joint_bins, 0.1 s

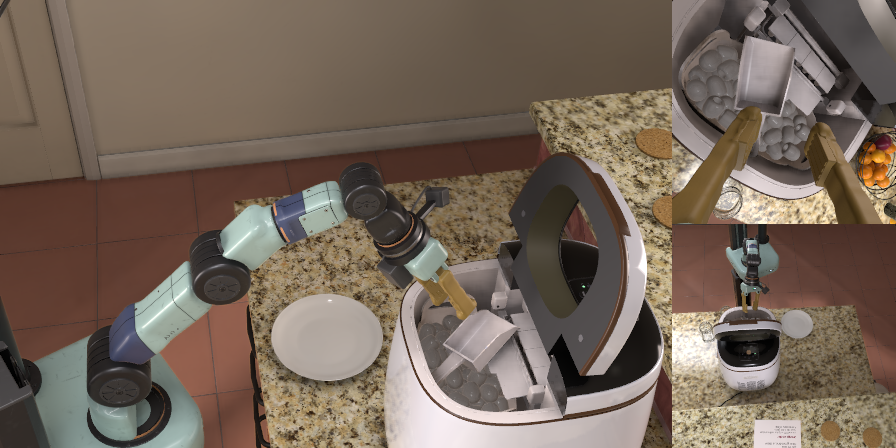R joints 25 33 35 -6 79 -30, 451 -208 1318, 44 -32 -84, 0 -94 35, 37. Torso joints 878. Camera -180 -821 2282, 42 59 -69, 82 -57 1

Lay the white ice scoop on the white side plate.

128 130 125 127 134 125 94 128
